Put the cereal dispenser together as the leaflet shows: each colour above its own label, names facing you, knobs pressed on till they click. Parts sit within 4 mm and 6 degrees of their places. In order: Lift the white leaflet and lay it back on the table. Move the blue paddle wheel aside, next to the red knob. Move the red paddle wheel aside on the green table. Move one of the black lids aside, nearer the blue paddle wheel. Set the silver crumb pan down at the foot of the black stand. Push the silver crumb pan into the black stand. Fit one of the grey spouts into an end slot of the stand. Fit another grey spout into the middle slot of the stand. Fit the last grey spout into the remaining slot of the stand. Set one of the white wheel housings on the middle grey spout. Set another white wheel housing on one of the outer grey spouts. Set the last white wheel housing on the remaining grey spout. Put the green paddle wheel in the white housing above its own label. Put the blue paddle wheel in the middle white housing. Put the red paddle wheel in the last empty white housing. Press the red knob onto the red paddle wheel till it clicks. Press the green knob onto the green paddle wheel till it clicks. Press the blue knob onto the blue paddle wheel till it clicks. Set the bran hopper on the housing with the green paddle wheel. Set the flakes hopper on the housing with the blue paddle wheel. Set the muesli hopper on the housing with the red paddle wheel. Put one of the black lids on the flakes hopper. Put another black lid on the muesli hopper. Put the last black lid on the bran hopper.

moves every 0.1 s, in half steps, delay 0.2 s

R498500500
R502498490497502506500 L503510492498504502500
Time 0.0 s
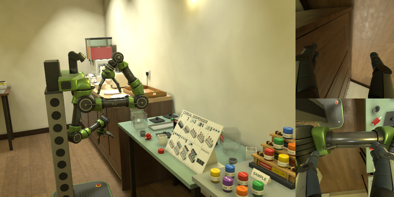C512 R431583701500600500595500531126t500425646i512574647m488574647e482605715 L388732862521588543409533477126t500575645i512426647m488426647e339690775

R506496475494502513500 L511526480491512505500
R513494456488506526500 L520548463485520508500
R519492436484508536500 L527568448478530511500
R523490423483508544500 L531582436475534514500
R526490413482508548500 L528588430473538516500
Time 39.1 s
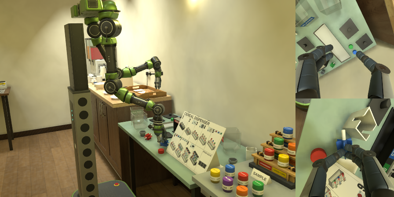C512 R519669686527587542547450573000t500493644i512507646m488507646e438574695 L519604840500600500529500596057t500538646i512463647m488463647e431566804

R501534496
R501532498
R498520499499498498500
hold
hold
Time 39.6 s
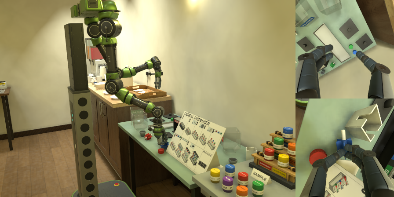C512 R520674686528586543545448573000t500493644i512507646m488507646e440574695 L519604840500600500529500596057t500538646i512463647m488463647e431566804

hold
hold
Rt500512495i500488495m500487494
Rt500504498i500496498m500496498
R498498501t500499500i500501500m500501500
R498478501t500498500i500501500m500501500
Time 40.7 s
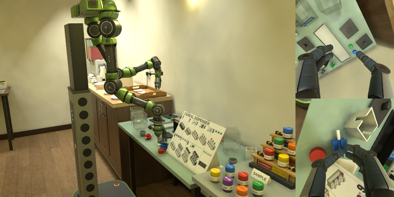C512 R520668687524586544541450576001t500491644i512509646m488509647e438574695 L519603840500600500529500596057t500538646i512463647m488463647e431566804

R490460543503452513500 L498500499
R488466549501450511500t500497501i500503500m500503500
R487468553502450509500
R482472557502450509500
R479476561502450507500
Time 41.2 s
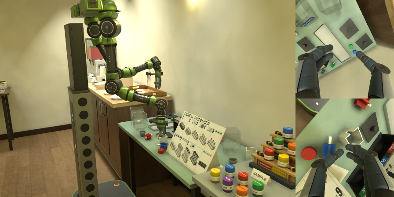C512 R518660695503587549520451585006t500488645i512511646m488512646e439574695 L519604840500600500529500596057t500538646i512463647m488463647e431566804

R476480562502450507500t500499500
R474484563503450505500
R472486565503450503500
R467488566504450501500
R465490567504450501500
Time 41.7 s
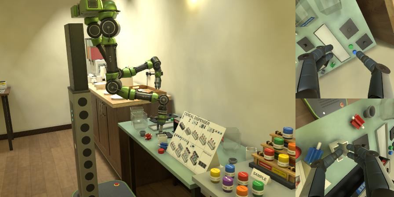C512 R513656708481586547490451586008t500487645i512512646m488512647e439574695 L519604840500600500529500596057t500538646i512463647m488463647e431566804

R463492566504450499500
R463494566505450497500
R459496563505450495500
R459498563506450493500
R459502559506452493500
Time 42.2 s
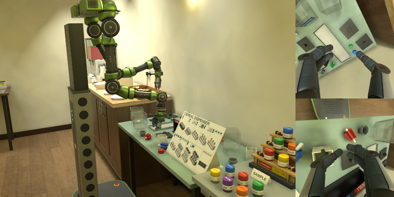C512 R506655719468585541464449578009t500487645i512512646m488512647e436574694 L518604840500600500529500596057t500538646i512463647m488463647e431566804

R459504557507452491500
R461508551507452491500
R462512546507452491500
R471518538505458491500
R478524527505466491500
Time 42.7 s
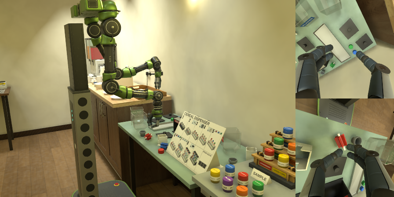C512 R499656730460586532439449561009t500487645i512512646m488512647e433573692 L518604840500600500529500596057t500538646i512463647m488463647e431566804

R485530517504478495500
R492534508503488497500
R495526503
hold
R498506499
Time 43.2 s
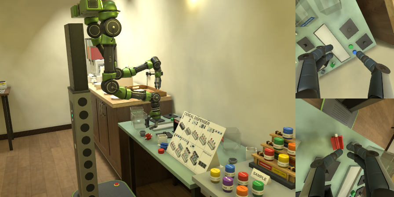C512 R496662733459587528429450549009t500487645i512512646m488512647e433573692 L518604840500600500529500596057t500538646i512463647m488463647e431566804

hold
hold
hold
R498516499
R498532499500498500500
R498548499
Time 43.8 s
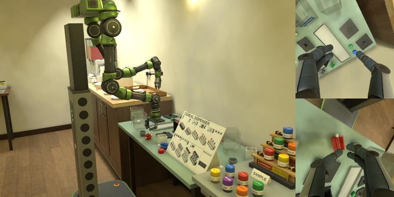C512 R496664733459587528428450549009t500487645i512512646m488512647e433573692 L518604840500600500529500596057t500538646i512463647m488463647e431566804

R498556499
R498554499
R498548499t500504500i500497500m500496500
R496530501t500505500i500496500m500495500
R493516502t500505500m500495500
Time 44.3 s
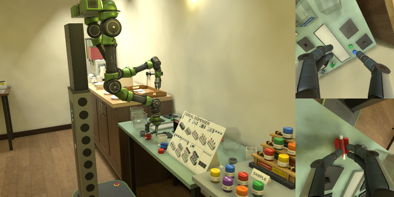C512 R496673733458587528428450548008t500487645i512512646m488512647e438574694 L519604840500600500529500596057t500538646i512463647m488463647e431566804

Rt500505500i500496500m500495500
R496500501t500501500i500496500m500499500
Rt500504498i500498499m500497498
Rt500512494i500492496m500491495
Rt500519489i500487493m500485492
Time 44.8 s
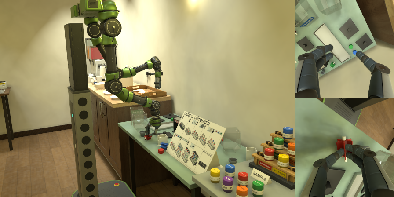C512 R495675734459587528428450548000t500491646i512509647m488508647e438574694 L518604840500600500529500596057t500538646i512463647m488463647e431566804

Rt500520489i500485493m500484493
R498494499
R498476499t500518490
R501454504
R511438522501500498500m500484492
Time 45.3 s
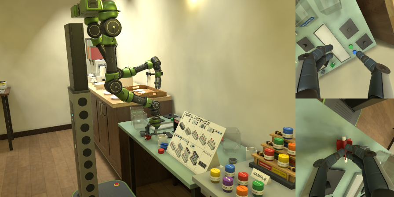C512 R495674734459587528428450548000t500493644i512508646m488507646e438574694 L519604840500600500529500596057t500538646i512463647m488463647e431566804

R521430543501500496500
R534438572
R538452594501500496500
R529476606
R512500605499500502500
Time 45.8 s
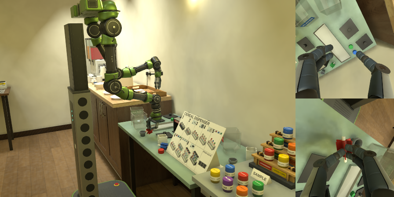C512 R500662744461588528427452548000t500493644i512508646m488507646e439574695 L518604840500600500529500596057t500538646i512463647m488463647e431566804

R497520584501502504500
R490532557501502504500
R489538530
R492536512
R495526505
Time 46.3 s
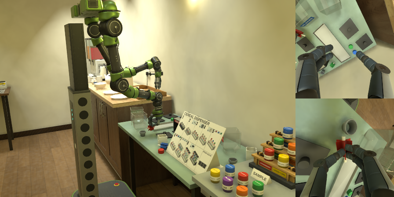C512 R500666758459587528428450549000t500493644i512508646m488507646e448573702 L519604840500600500529500596057t500538646i512463647m488463647e431566804

hold
R498506499500500500500
hold
hold
hold
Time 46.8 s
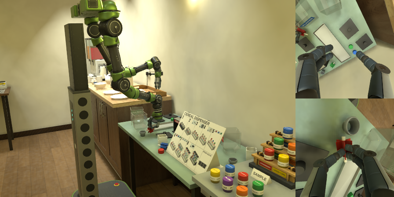C512 R500670758459587528428450549000t500493644i512508646m488507646e450573703 L518604840500600500529500596057t500538646i512463647m488463647e431566804

R500506500503498503500
R501514498507498506500
R501520498508496508500
R501524496508496508500
R501524498
R499522498t500517491i500485493
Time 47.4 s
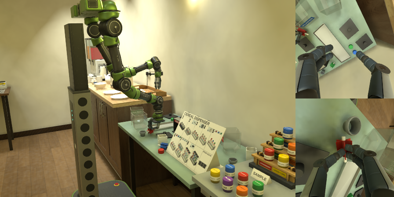C512 R500673758455584531430445545000t500493644i512508646m488507646e453572705 L518604840500600500529500596057t500538646i512463647m488463647e431566804

hold
R499508498502500501500
hold
hold
hold
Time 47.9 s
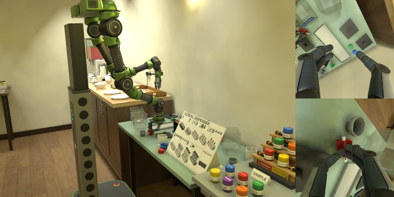C512 R500675758454583532430444544000t500493644i512508646m488507646e455572706 L518604840500600500529500596057t500538646i512463647m488463647e431566804

hold
Rt500509496i500492497m500492497
Rt500499500i500499500m500499500
Rt500498500i500501500m500501500
Rt500498500i500502500m500502500
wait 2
R498484499
R498460499
R508440494496500493500i500499500
